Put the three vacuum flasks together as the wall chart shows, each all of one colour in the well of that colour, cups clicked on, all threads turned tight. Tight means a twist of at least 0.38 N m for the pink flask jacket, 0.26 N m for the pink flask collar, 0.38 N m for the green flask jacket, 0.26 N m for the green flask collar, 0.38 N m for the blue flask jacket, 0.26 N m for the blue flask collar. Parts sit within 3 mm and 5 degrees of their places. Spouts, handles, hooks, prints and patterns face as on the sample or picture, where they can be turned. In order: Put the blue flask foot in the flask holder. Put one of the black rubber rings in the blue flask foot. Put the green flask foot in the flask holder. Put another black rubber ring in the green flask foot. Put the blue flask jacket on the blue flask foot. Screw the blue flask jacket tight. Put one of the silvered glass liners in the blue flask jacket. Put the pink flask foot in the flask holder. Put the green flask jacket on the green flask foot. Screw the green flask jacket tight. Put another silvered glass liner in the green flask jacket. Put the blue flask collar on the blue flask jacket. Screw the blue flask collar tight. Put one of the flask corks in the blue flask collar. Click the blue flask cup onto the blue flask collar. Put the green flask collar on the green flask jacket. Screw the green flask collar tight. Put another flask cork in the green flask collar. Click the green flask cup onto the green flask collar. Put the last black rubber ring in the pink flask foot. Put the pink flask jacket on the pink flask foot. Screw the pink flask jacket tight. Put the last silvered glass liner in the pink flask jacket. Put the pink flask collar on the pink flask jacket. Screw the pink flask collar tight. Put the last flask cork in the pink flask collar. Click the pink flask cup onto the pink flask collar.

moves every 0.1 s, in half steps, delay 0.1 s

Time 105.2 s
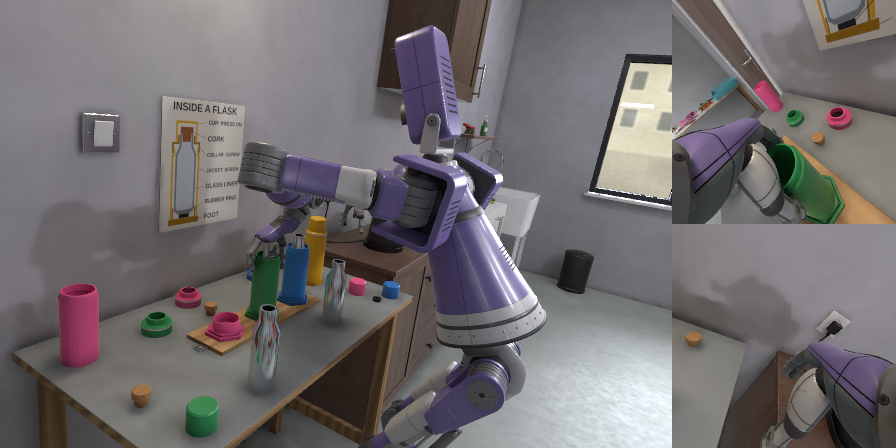C514 R527596644500600501439499579085t514497624i524596626m507597625r490540566e616533632 L465599526499600501574500567071t515496624i524409625m507410625r490460566e465527476

Lt500496500i500501500m500502500
Lt500487500i500505500m500506500r500500499
Lt501477499i499510500m499510499r500500497
Lt501476498i499511500m499512499
L498500500500506500500i499511500r500500497
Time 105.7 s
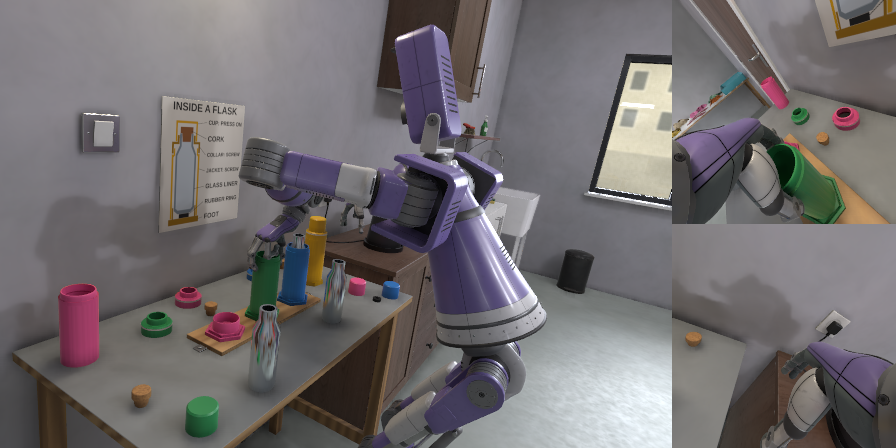C514 R527597644500600501439499579085t514497624i524596626m507597625r490540566e616533632 L465599526499600500573500569066t515492624i524411625m506411625r490460564e465527476

L498500500500538500500t501475497i499512500m500513498r500500497
L498502498500576500500e503484448
L500502498500598500500r500500497
L500502500500608500500e514486405
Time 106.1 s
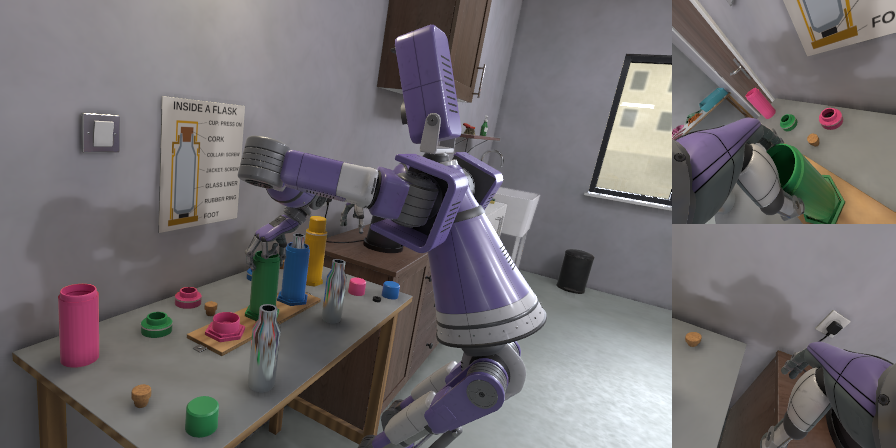C514 R527596644500600501439499579085t514497624i524596626m507597625r490540566e616533632 L465599526500600500593500537065t516492625i523412625m506412625r490460561e466524467

L500502500500612500500t500474497r500499497
L500502500500612500500
L500502500500614500500
L500502498500610500500t499474497r500499499
